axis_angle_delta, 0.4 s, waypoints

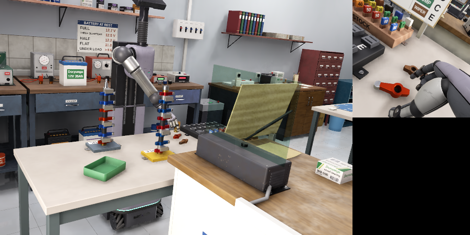R 517 -21 57, -2 37 -93, 100 5 0, 44, tips 13 0 105, 12 78 106, 6 37 62, -8 33 55. Base. Camera 1915 -1070 586, -77 58 -26, 58 81 10

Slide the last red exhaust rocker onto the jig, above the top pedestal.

position: 0.9 0.7 -1.2; rotation: 0.36 -0.02 0.93 0.8; gripper: 3.5; thumb: 0.0 0.5 0.0; index: 0.0 -0.3 0.0; middle: 0.0 0.0 -0.1; ring: 0.0 0.1 -0.1
